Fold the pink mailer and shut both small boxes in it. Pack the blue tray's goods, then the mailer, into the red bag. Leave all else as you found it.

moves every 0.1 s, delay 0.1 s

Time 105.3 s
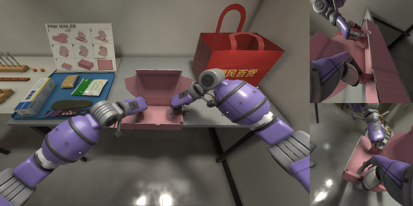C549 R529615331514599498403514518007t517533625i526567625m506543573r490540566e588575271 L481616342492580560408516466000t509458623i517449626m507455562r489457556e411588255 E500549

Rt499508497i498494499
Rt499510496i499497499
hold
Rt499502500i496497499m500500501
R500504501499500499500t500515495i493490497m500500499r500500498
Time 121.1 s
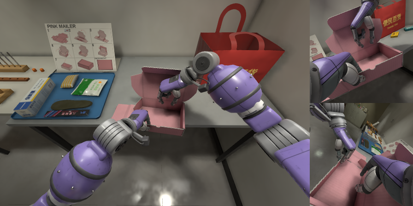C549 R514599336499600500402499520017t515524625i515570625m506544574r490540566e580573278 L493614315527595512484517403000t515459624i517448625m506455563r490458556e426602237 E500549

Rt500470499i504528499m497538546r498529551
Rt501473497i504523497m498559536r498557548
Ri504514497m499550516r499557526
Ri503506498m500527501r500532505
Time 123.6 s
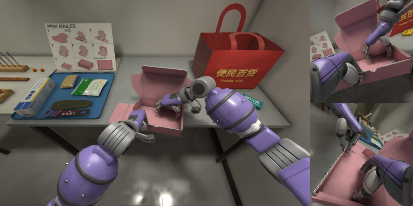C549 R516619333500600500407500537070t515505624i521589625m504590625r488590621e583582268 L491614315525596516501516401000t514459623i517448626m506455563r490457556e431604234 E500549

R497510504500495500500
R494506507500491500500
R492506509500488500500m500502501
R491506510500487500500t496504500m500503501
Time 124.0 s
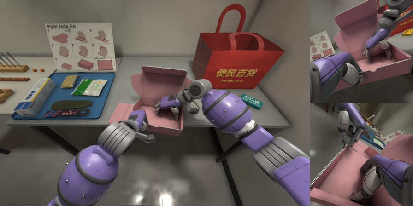C549 R514622336499600500405499530072t518501624i521588625m504587624r488590621e579582271 L491615316524596516501517401000t514458623i517448626m506455563r490457556e431604234 E500549

R492506507500489500500t496505500m500504501
R496506503t495506500i500502500m500505501
Rt495507500m500506501
Ri500503501
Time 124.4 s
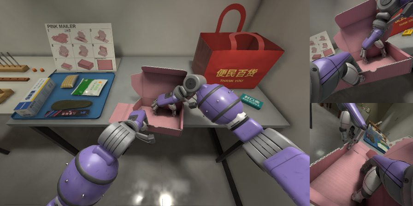C549 R512622338499600500401499517071t517501624i521588625m504586625r488590621e575579275 L491615316524596516501517401000t514459623i517448626m506455563r490457556e431604234 E500549

Rt496507501m499507502
Rt497507501 Lt509468483
Ri499503500m499505501
R499503500t499505500i499503499m500503500
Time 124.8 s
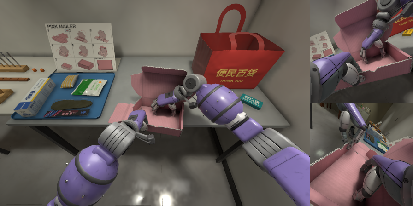C549 R512622339499600500401499517071t514504624i521590626m504589625r488590621e575580276 L491615316525596516501517401000t514459623i517448626m506455563r490457556e431604234 E500549

R500497500t501507500i500500499m500499500
R503494499t502510500i500496500m500497500 L503499500
R508494499t501496500i500498500m500499500 L508500500
R512497498i500499500m500501500 L512500500
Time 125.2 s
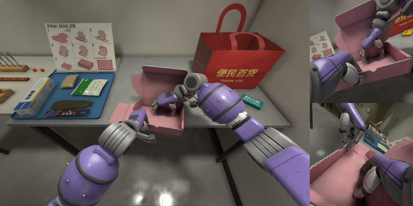C549 R513620338499600500401499517062t515512625i521589626m504587625r488590621e576579275 L493614315525596516501517401000t515459624i517448626m506455563r490457556e432604234 E500549

R513499498500501500500t500493500 L513500501
R513499499 L513500501
R513499499 L513500500
R510499499 L510500500
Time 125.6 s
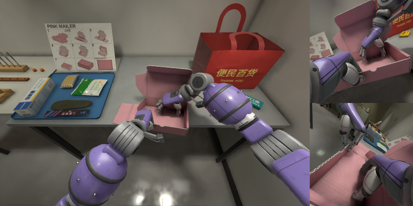C549 R518620337499600500402499518070t515504625i521589625m504589625r488590621e579579273 L498614316525596516501516401000t515459624i517448626m506455563r490457556e437605236 E500549

R505500499 L505500500
hold
hold
hold
R502500501506494500500 Lt505483493i503519491
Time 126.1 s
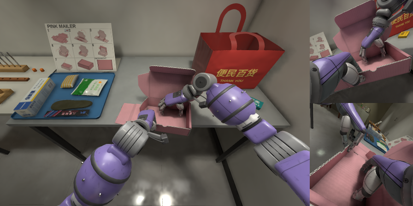C549 R520620337499600500402499517070t515504625i521589625m504589625r488590621e581579273 L500614316525596516501516401000t515459624i517448626m506455563r490457556e439605236 E500549

R504500501511489500500 Lt501500500i500501500
R505501501513487500500 L500500499t500501500i500499500
R505501501513486500500 L500500498t500501500i499499500
R505501502513486500500 L500500498t500501499i500499499
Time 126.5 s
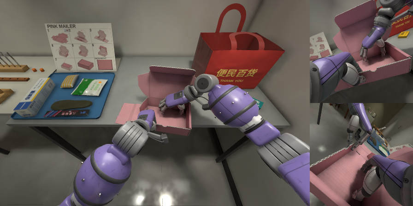C549 R522620338499599513400498504070t515504625i521589625m504589625r488590621e583579271 L500614315525596516501517401000t515461624i517446626m506455563r490457556e439605236 E500549

R505501502512487500500 L500500498t501502499i500498499
R505501503510489500500 L500501497t501508500i499491499m500501504r500502504
R503501505508491500500 L500501497t500508501r500501505e496499499
R500501507504493500500 L500500497t500505501i499495500m500501508r500501505
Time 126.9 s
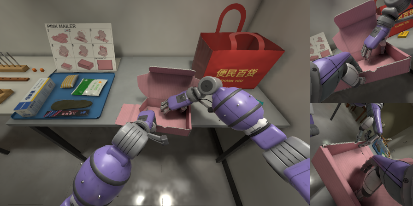C549 R524620339495595530401499484070t515504625i521589625m504589625r488590621e585579269 L500614314524596516501517401000t515464623i517443625m506456564r490457557e439605235 E500549

R496500509501494500500 Lr500501505
R493500509500493500500 Lm500499504r500501504
R492500507500491500500 Lm500500502r500501504
R491500506500491500500 Lm500500502
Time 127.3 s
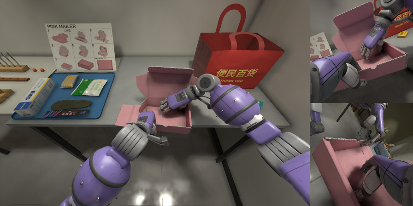C549 R522620343491594533404500474070t515504625i521589625m504589625r488590621e582578272 L500615314524596516501517401007t515469624i516437625m506457571r490459564e438605235 E500549

R491500506500492500500 L500500499i499501500m500500502
R495500504500495500500 Lm500500502
R499500500
R501499495498504499500 Li500502500
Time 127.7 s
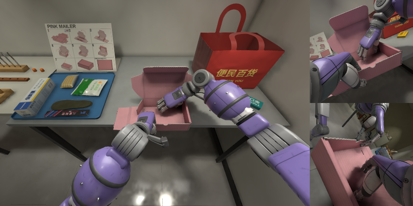C549 R519620345487594532407500463070t515504625i521589625m504589625r488590621e577576277 L500614314524596516501517401007t515469624i515437625m506457573r490460566e438605235 E500549

R501500490494509499500
R501500490492512499500
R501500493491514499500
R501500495490516499500
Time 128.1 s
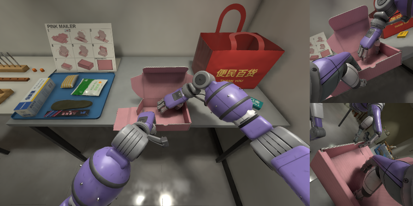C549 R519620342491596526404499473070t515504625i521589625m504589625r488590621e579577275 L500614314525596516500517401006t515469624i515438626m506457574r490460566e438605235 E500549

R501500495490516499500e505499498
R501500495490515499500
R502500495490515499500
R501500495490515500500
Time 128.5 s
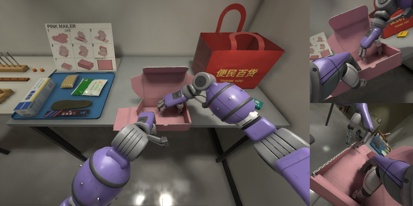C549 R520620339498599512400498497070t515504625i521589625m504589625r488590621e581577274 L500614313525596516500517401006t515469624i515438626m506457574r490460566e438605235 E500549

R501500495491514500500
R501500497495509499500
R501500499498503499500 Li500500499
Li500499500
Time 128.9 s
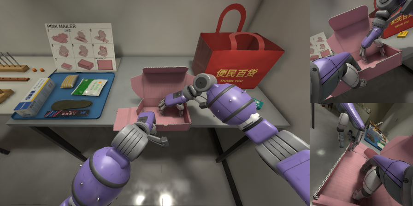C549 R520620337499600500401499517070t515504625i521589625m504589625r488590621e582578273 L500614313524596516500517401006t515469624i515438626m506457574r490460566e438605235 E500549

Li500499500
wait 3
R499499500
hold
hold
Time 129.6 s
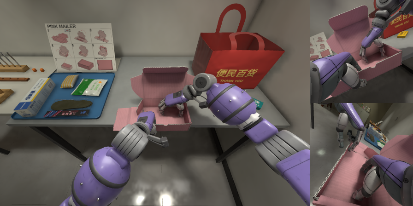C549 R521620337500600500401500517070t515504625i521589625m504589625r488590621e582578273 L500614313525596516500517401006t515469624i515437625m506457574r490460566e438605235 E500549

hold
R503505500 L500486502t500506500i500494500
R504510500 L498472502500501499500t500511500i500488500
R503513500500499500500 L491468496501504497500t500516500i499484500
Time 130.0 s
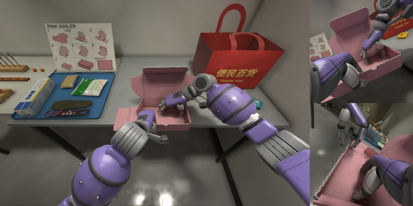C549 R521622337500600500401500517070t515504625i521589625m504589625r488590621e582578273 L500610314525595516500517401011t515472624i516434625m506457574r490460566e439605236 E500549

R501513499 L482474488502508495500t500516500i499484500
R502514499 L471487484503512493500
R502514499t499501500 L466499483503515492500t500506500i500495500
Rm499502501 L464504482503516491500
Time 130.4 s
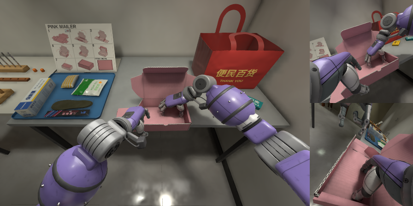C549 R521622338500600501401500516070t516503624i521589625m504588625r488590621e581578273 L491602309535592515488521403037t515489624i515416625m506457574r490460566e428603235 E500549

L464505482503516490500
Rt498502500 L467509486503516490500
Rm499503501 L469514490503516490500e439444482
Ri501501500 L475523497503513491500
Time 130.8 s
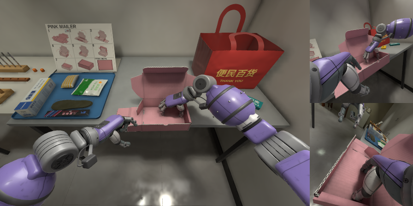C549 R521622338499600501401499516071t516503624i521589625m504588625r488590621e581578273 L476604301551586509468528410039t515491624i515416625m506457574r490460566e400588220 E500549

Rt498503500 L482530503502509493500
L489530509501505496500
L495522516
Rm499503502 L499512523500501501500
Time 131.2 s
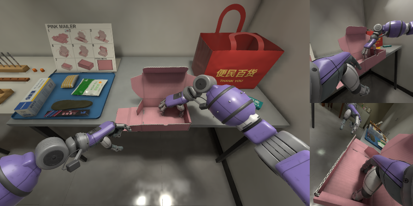C549 R521622337499600501401499516071t516503624i521589625m504589625r488590621e581578273 L470616303558581505460534415039t515491624i515416625m506457574r490460566e386572223 E500549

Rt497503501 L501503530501502502500
L508499531503506506500
Rm499504502 L515499529505510510500
R502514499499500500500t497504500 L521499524506513511500
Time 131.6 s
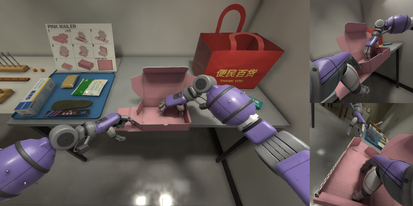C549 R521622338500600501401499516071t516503625i522590625m504588625r488590621e582578273 L472617314553584504453534419038t515491624i515417625m506457574r490460566e390577232 E500549

Rt497504500 L526499516507513511500i500498500
Ri499500500 L528499506508512510500
Rt497504500m499505501 L529500498507510508500
L525500490504506504500i500497500
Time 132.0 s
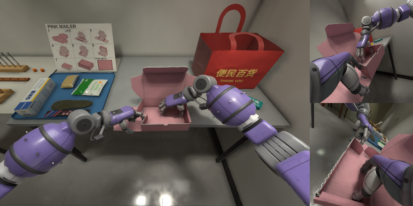C549 R521622337499600501401499516071t515504624i521590625m504588625r488590621e582579273 L482617319541591505433534434039t515491624i515417625m506457574r490460566e398582245 E500549

L519501486
Rt497504500 L510501491i501498500
L501501499
Rm498505502 L489501509499499499500i501500500
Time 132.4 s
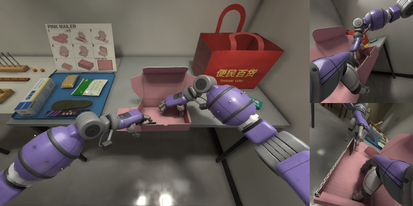C549 R521622337499600501401499516071t515504624i521590625m504589625r488590621e582578273 L489617315539592506430534437040t515491624i515414625m506457574r490460566e401585245 E500549

Rt497505501 L476500517497496497500i500501500
Rm498505502 L468500514495493495500
L464501505494491493500i500502500
Rt497505500 L461502498494490493500
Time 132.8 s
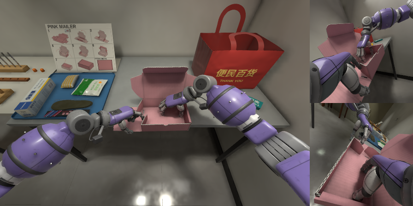C549 R521622337499600501401499516070t515504625i521590625m504589625r488590621e582578273 L478617319543590504437534430040t515491624i515415625m506457574r490460566e397582244 E500549

Rm499506501 L463502496495491494500
L477501498497495496500
L492501500
hold
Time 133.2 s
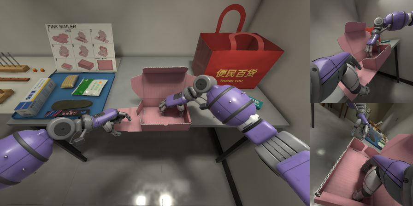C549 R521622337499600501401499516070t515504624i521590625m504589625r488590621e582579273 L466617318550587504447534422039t515491624i515416625m506457574r490460566e389575237 E500549

hold
L500501502
hold
L499500500499498497500
L498499497497494490500
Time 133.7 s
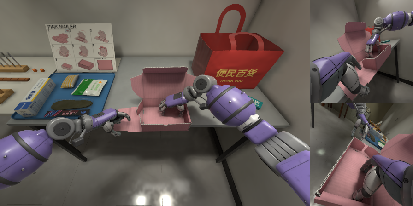C549 R521622337499600501401499516070t515504624i521590625m504589625r488590621e582579273 L466617318550586504448534422039t515491624i515416625m506457574r490460566e389575236 E500549

L497499495496491486500
Rm498506502 L496499494496490485500
L496499494496490485500
L497499494495490485500
